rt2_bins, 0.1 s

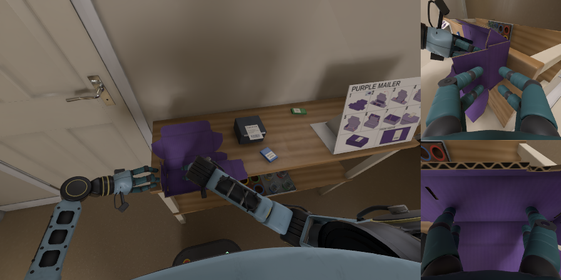R 425 -29 823, 47 0 -88, 0 100 0, 112, tips 19 -67 131, 19 66 131, -19 66 131, -19 -66 131. L 405 143 866, 25 -81 -53, 0 55 -84, 25, tips 19 21 131, 19 -20 131, -19 -21 131, -19 21 131. Base. Head -12 53. Camera 121 -13 1424, 59 -12 -80, -20 -98 0

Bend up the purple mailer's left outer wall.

0 128 128 128 128 128 128 22 128 128 128 128 128 128 128 128 128 128 128 128 129 124 128 128 128 128 191 128 128 128 128 128 128 128 128 128 128 128 128 128 128 128 128 128
